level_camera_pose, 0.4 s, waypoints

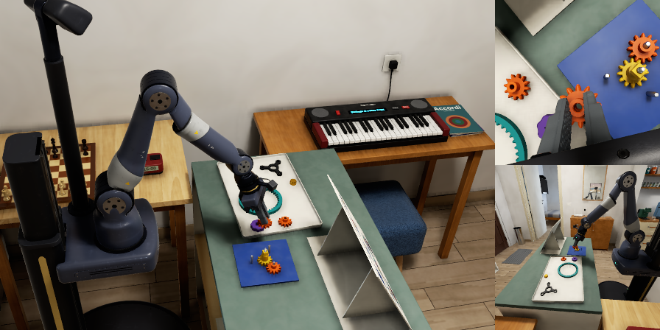R 90 1262 1382, 38 92 -8, -22 1 -98, 16. Base. Camera 1378, 2 61 80, 100 -3 0
R522815596538592492478501402016 B500500500

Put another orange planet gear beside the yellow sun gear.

R526822583538592489471501404000
